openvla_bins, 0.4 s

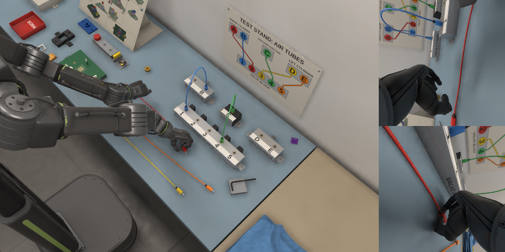R -18 94 1383, 22 87 44, 93 -32 18, 2, tips 14 29 89, 15 49 90, 6 38 52, -9 35 47, -18 35 43. L -205 -130 1456, -18 -2 98, -94 30 -17, 14, tips 14 -21 90, 14 -58 92, 5 -37 62, -9 -34 55, -18 -33 50. Base. Camera 1235, -1 -51 -86

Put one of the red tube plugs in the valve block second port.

124 120 130 128 122 117 0 128 128 128 128 128 128 128 128 128 128 128 128 128 128 128 114 115 137 128 120 114 43 128 128 128 128 128 128 128 128 128 128 128 128 128 128 128 128 128 128
